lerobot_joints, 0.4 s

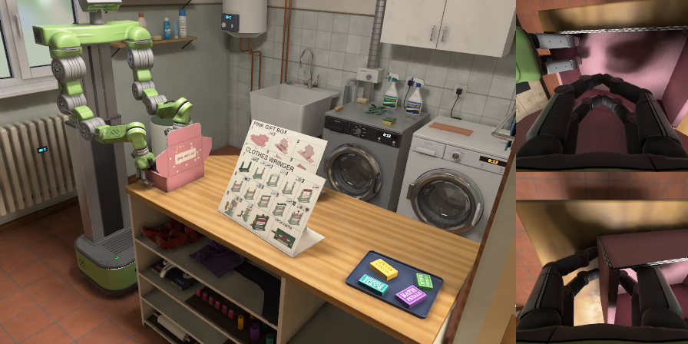R joints -5 -7 49 65 54 -126 -39, 520 -114 870, 7 18 -98, -2 98 18, 5, tips 18 -10 142, 18 10 142, -18 10 142, -18 -9 142. L joints -15 4 60 45 61 -124 -29, 560 -9 952, 6 -32 -94, 3 95 -32, 0, tips 18 5 145, 18 -4 146, -18 -4 146, -18 5 146. Torso joints 748. Base. Camera 1943 -1141 1739, -56 71 -43, 78 63 4
{"right_j1.pos": -5.4, "right_j2.pos": -7.1, "right_j3.pos": 48.9, "right_j4.pos": 64.6, "right_j5.pos": 54.2, "right_j6.pos": -125.8, "right_j7.pos": -38.8, "right_grip.pos": 4, "right_thumb_x.pos": 18.4, "right_thumb_y.pos": -10.3, "right_thumb_z.pos": 141.7, "right_index_x.pos": 18.4, "right_index_y.pos": 10.2, "right_index_z.pos": 141.8, "right_middle_x.pos": -18.4, "right_middle_y.pos": 10.4, "right_middle_z.pos": 142.2, "right_ring_x.pos": -18.4, "right_ring_y.pos": -9.5, "right_ring_z.pos": 141.5, "left_j1.pos": -15.2, "left_j2.pos": 4.2, "left_j3.pos": 59.9, "left_j4.pos": 44.8, "left_j5.pos": 60.5, "left_j6.pos": -123.9, "left_j7.pos": -28.6, "left_grip.pos": 0, "left_thumb_x.pos": 18.4, "left_thumb_y.pos": 5.5, "left_thumb_z.pos": 145.2, "left_index_x.pos": 18.4, "left_index_y.pos": -4.0, "left_index_z.pos": 145.7, "left_middle_x.pos": -18.4, "left_middle_y.pos": -4.3, "left_middle_z.pos": 145.8, "left_ring_x.pos": -18.4, "left_ring_y.pos": 5.1, "left_ring_z.pos": 145.8, "t1.pos": 748.4, "forward.pos": 0.0, "left.pos": 0.0, "turn_left.pos": 0.0}

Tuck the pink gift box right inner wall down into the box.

{"right_j1.pos": -5.3, "right_j2.pos": -6.8, "right_j3.pos": 48.5, "right_j4.pos": 64.3, "right_j5.pos": 54.2, "right_j6.pos": -125.5, "right_j7.pos": -39.1, "right_grip.pos": 0, "right_thumb_x.pos": 18.4, "right_thumb_y.pos": 0.9, "right_thumb_z.pos": 135.6, "right_index_x.pos": 18.4, "right_index_y.pos": -7.8, "right_index_z.pos": 132.8, "right_middle_x.pos": -18.4, "right_middle_y.pos": -10.6, "right_middle_z.pos": 131.2, "right_ring_x.pos": -18.4, "right_ring_y.pos": 11.6, "right_ring_z.pos": 129.5, "left_j1.pos": -13.3, "left_j2.pos": 5.6, "left_j3.pos": 53.8, "left_j4.pos": 46.8, "left_j5.pos": 68.1, "left_j6.pos": -110.1, "left_j7.pos": -39.1, "left_grip.pos": 0, "left_thumb_x.pos": 18.4, "left_thumb_y.pos": 8.1, "left_thumb_z.pos": 144.3, "left_index_x.pos": 18.4, "left_index_y.pos": -3.8, "left_index_z.pos": 144.5, "left_middle_x.pos": -18.4, "left_middle_y.pos": -3.4, "left_middle_z.pos": 143.9, "left_ring_x.pos": -18.4, "left_ring_y.pos": 4.6, "left_ring_z.pos": 143.8, "t1.pos": 748.2, "forward.pos": 0.1, "left.pos": 0.0, "turn_left.pos": 0.0}
